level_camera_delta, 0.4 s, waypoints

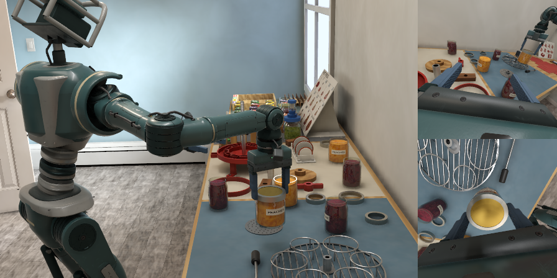R 139 529 1267, -1 100 1, -93 0 -37, 82. L -10 529 1721, 82 10 -57, -57 0 -82, 108. Base. Camera 699, -1 28 96, 100 5 0

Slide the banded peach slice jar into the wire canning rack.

R530522378500552500490 L499500500 B500500500
